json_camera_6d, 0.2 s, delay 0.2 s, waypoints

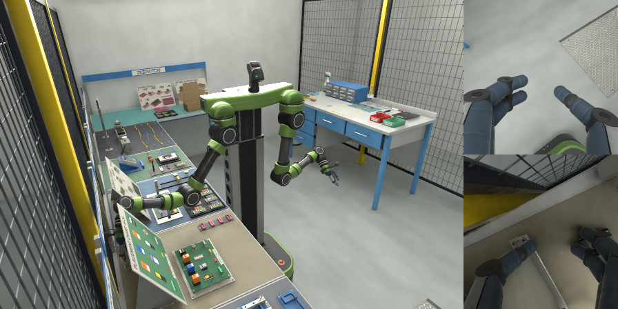R -483 466 1339, 6 97 25, -8 -24 97, 49, tips 0 -13 146, 12 59 147, -12 48 147. L 711 184 1990, 64 73 26, -21 49 -85, 35, tips 0 26 146, 12 -25 147, -12 -25 146. Base. Camera 1866, -5 -90 -43
{"right": {"position": [-0.483, 0.466, 1.339], "rotation": [-0.995, 0.074, -0.063, -0.079, -0.244, 0.967], "gripper": 0.049, "thumb": [0.000, -0.013, 0.146], "index": [0.012, 0.059, 0.147], "middle": [-0.012, 0.048, 0.147]}, "left": {"position": [0.711, 0.184, 1.990], "rotation": [0.741, -0.486, -0.464, -0.212, 0.487, -0.848], "gripper": 0.035, "thumb": [0.000, 0.026, 0.146], "index": [0.012, -0.025, 0.147], "middle": [-0.012, -0.025, 0.146]}, "base": [0.000, 0.000, 0.000]}

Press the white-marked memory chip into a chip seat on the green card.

{"right": {"position": [-0.477, 0.462, 1.354], "rotation": [-0.991, 0.109, -0.080, -0.110, -0.307, 0.945], "gripper": 0.050, "thumb": [0.000, -0.012, 0.145], "index": [0.012, 0.060, 0.147], "middle": [-0.012, 0.048, 0.147]}, "left": {"position": [0.711, 0.184, 1.990], "rotation": [0.738, -0.489, -0.465, -0.215, 0.482, -0.849], "gripper": 0.035, "thumb": [0.000, 0.026, 0.145], "index": [0.012, -0.026, 0.146], "middle": [-0.012, -0.025, 0.146]}, "base": [0.000, 0.000, 0.000]}
